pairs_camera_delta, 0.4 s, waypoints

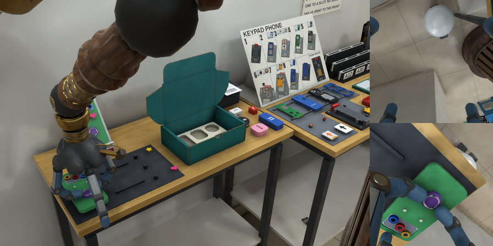R -257 185 977, 0 85 53, -84 29 -46, 25, tips 0 -23 163, 121 0 174, 0 22 163, -124 -1 173. L -501 64 720, 1 85 52, 50 -45 73, 195, tips 0 110 179, 110 0 179, 0 -110 179, -110 0 179. Camera 1552, 0 -85 -52

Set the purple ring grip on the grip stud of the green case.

R: position x=+0 y=+0 z=+0 rotation rx=-0.3 ry=+0.1 rz=-0.1 grip=+3 thumb thumb_x=+0 thumb_y=-2 thumb_z=+0 index index_x=+0 index_y=+0 index_z=+0 middle middle_x=+0 middle_y=+2 middle_z=+0 ring ring_x=+0 ring_y=+0 ring_z=+1 | L: rotation rx=+0.0 ry=+0.0 rz=+0.0
